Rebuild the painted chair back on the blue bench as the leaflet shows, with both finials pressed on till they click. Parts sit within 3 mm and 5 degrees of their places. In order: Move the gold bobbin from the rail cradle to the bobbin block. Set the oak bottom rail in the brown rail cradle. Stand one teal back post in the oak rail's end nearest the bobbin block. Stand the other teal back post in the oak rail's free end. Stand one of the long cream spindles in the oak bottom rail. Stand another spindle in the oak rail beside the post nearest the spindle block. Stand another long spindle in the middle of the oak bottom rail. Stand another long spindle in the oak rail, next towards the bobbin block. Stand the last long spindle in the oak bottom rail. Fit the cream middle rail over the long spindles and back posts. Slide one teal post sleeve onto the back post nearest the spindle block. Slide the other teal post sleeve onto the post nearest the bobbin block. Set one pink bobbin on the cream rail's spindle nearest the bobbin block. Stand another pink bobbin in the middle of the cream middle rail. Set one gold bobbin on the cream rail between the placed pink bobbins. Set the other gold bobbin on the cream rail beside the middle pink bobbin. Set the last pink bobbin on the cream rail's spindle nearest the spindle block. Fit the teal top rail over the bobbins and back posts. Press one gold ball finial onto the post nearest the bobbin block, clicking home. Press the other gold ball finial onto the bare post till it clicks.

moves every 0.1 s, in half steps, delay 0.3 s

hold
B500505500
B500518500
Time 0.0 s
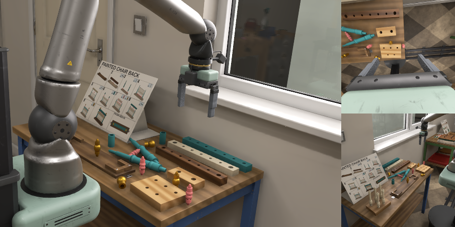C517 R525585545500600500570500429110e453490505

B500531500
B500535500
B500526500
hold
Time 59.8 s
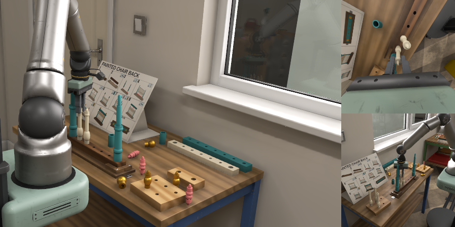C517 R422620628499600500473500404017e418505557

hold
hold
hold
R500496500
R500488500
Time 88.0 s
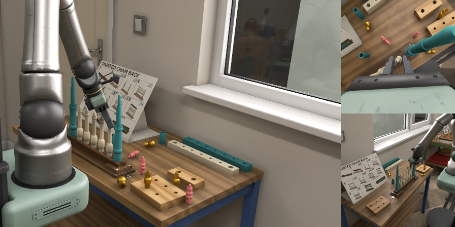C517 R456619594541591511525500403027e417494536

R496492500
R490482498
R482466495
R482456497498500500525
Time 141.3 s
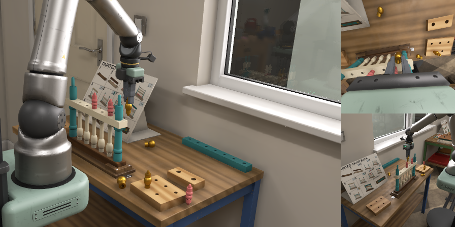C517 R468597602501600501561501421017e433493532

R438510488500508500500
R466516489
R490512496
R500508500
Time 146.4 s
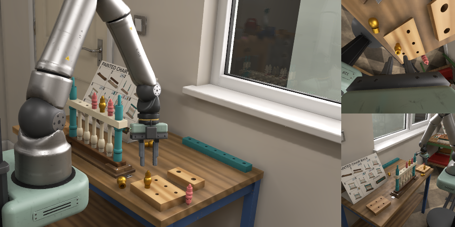C517 R493632543506596474597500525029e446498539

R500532500
R500538502502500500500
R500534502
R500522500
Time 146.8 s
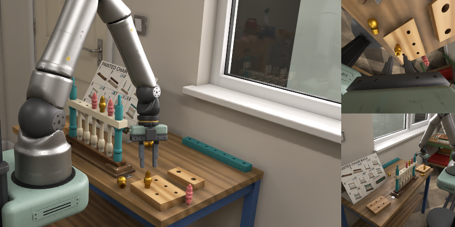C517 R493634543506596474597500525029e448499540

R500512500
R500504500500500500471
R500500500
hold
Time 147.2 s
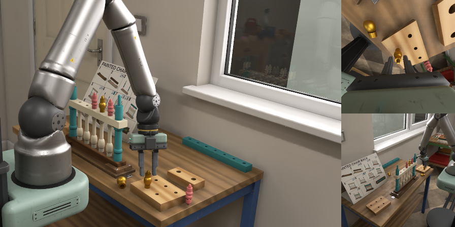C517 R493641544506597475597500525029e452503545

hold
hold
R500494500
R500486500
R500476500
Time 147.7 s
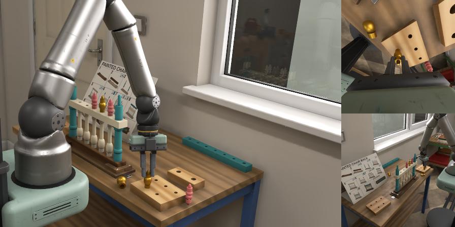C517 R493641544506597475597500525016e452503546

R498466502
R486456507500502500500
R469450515500506498500
R447446524502516498500
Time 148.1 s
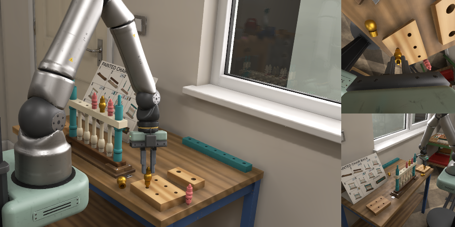C517 R493637544506597475597500525016e450501543

R431442535506524498500
R424440541508532500500
R424442545508536500500
R424446551510538500500
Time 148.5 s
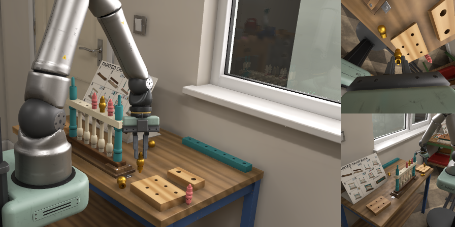C517 R484626548506597476599498517016e441495534

R424448555510540500500
R426450557508540502500
R428450559508538502500
R429452563506538504500
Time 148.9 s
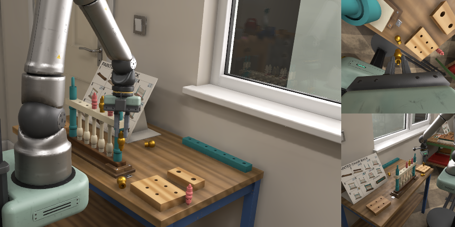C517 R467613559501598482599497489016e432489520

R429454567504538506500
R433456571500538506500
R435458571498538506500
R441462578496540508500
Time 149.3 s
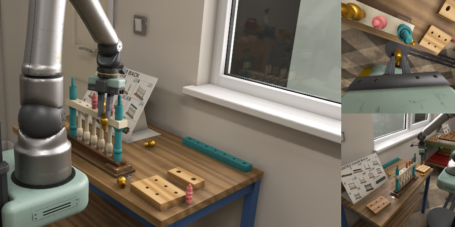C517 R451602572495599488592500461016e428488513

R445464582494540508500
R452470588492538508500e485516563
R458478592494538506500
R470490599494536504500
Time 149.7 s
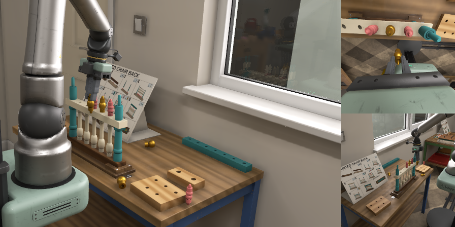C517 R438593589487598488576502435016e426489519

R482502597494530504500
R495520580498520504500
R504532554500510502500
R505528526
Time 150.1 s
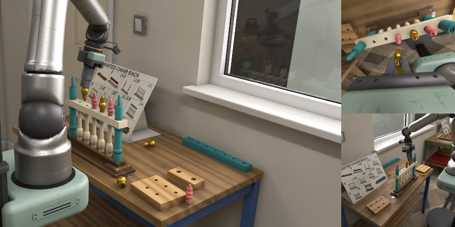C517 R430589610479597487555500417016e424493535

R504520508
hold
hold
R500500500
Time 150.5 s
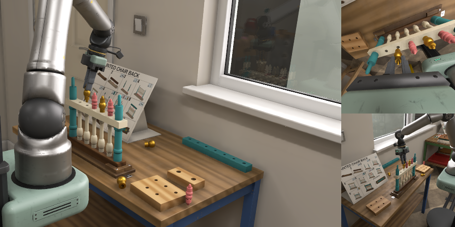C517 R430595620477596487550500413016e423499548

hold
R500502500
R500506500500502500500
R500510500
R500510500
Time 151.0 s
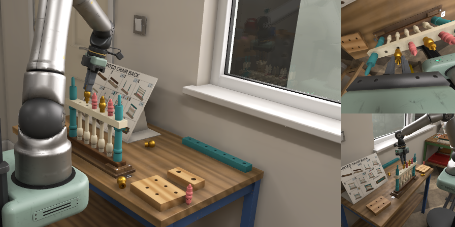C517 R430595620477597487550500413016e424500548

R500510500
R500510500
R500510500
R500510500
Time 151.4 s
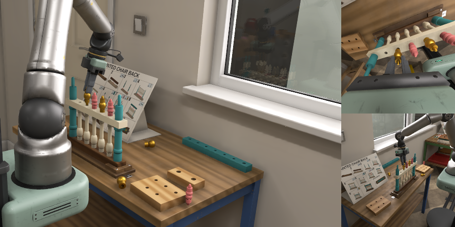C517 R430597620477597487549500413016e424500548

R500510500
R500506500
hold
hold
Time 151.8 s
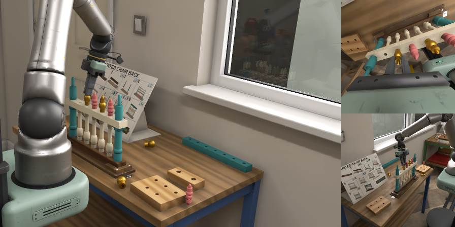C517 R430599620477597487549500413016e424500549

R500502500500500500510
hold
hold
hold
R500496502
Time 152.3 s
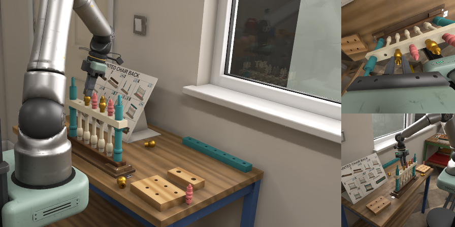C517 R430600620477597487549500413027e424501550

R502488502
R506476502
R508466504
R520464503500498498503
R540470496
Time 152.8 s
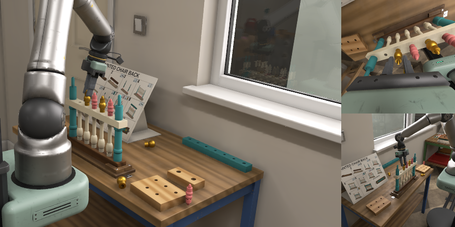C517 R430599620477597487549500413026e424500549

R563482484502498498500
R583492471504494494500
R594500460504492492500
R592510450504492490500
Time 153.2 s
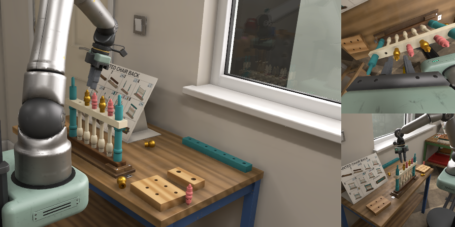C517 R435592620478597487550500413029e425499547

R590518446506490490500
R584524441506490490500
R580528439504490490500
R575532435504490490500e509490478
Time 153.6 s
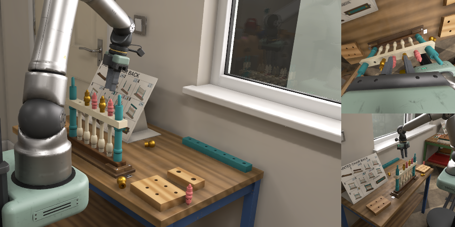C517 R454592612484598490554500416029e430497542

R573534433506490490500
R571536431506490490500
R569538431506490490500
R565538431506490490500
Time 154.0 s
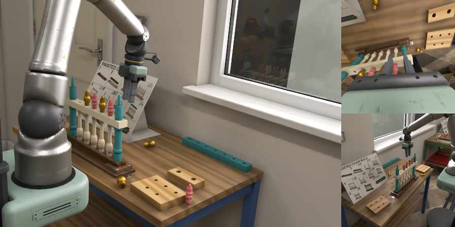C517 R472598598491599493560500420029e433495537

R563538428506492492500
R563540428504492494500
R561542426502494496500
R559542426502496498500
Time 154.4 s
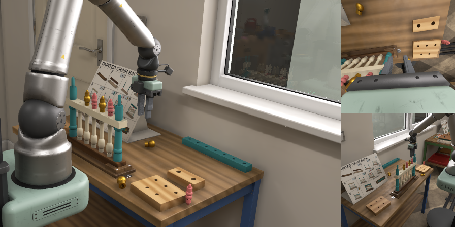C517 R487606582499600498567499425029e437493532

R559542426
R559542424
R557542424498500500500
R557542424498500502500
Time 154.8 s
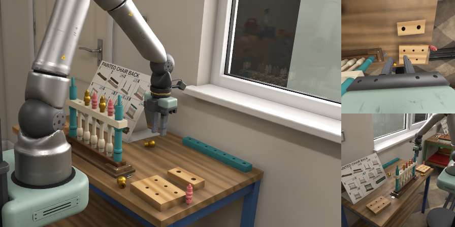C517 R501615566501600501570500429029e444494531

R557544426
R557544426e562528502
R551542434
R540536448
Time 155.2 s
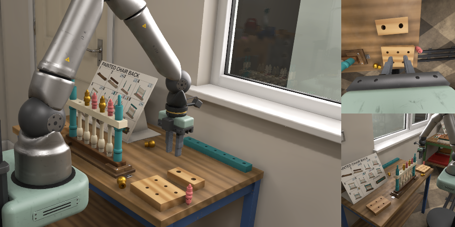C517 R513625549500600500570500429029e456498532

R525526465
R511516484
R504510498
hold
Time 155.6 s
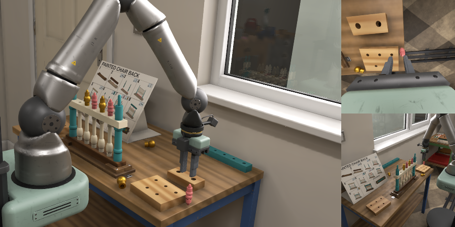C517 R524634535500600500570500429029e469504531

hold
R500500500
hold
R498504500
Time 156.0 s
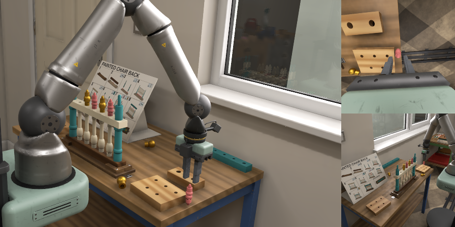C517 R526636533500600500570500429029e471505531

R498512500
R500522500
R500534500
R500536500
R500528500
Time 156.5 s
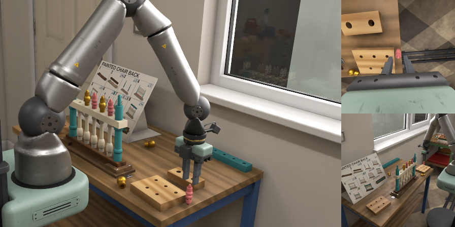C517 R526638533500600500570500429029e472506531

R500518500
hold
hold
R500500500500500500471
